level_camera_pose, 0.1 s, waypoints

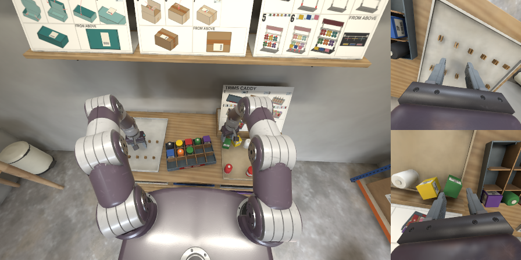R 200 820 501, -1 100 0, -94 -1 -35, 49. L -331 821 443, 0 100 -2, -98 -1 -18, 48. Base. Camera 1757, 0 82 57, 100 0 0
R550705375499600500406499465049 L417705361500600498402499482048 B500500500

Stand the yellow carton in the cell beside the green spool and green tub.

R568705379500600500408500462049 B500501500
